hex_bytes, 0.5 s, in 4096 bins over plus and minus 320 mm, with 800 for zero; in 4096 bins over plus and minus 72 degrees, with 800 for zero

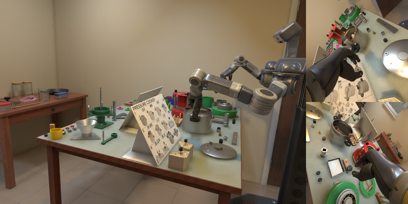R 601 200 1692, 0 100 0, -95 0 -31, 6, tips 15 32 125, 16 61 125, 6 44 74, -10 40 66, -22 39 59. L 246 298 1124, -14 99 5, -37 -1 -93, 30, tips 15 -24 124, 24 -69 125, 6 -69 125, -10 -40 66, -22 -39 59. Base. Camera 493, 1 21 98, 100 -4 0

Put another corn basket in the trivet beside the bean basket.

8018017FF800800800F078008008008008008008008008008008008008008008007EEABF8717CA7CA666AFD800800800800800800800800800800800800800800800800800800
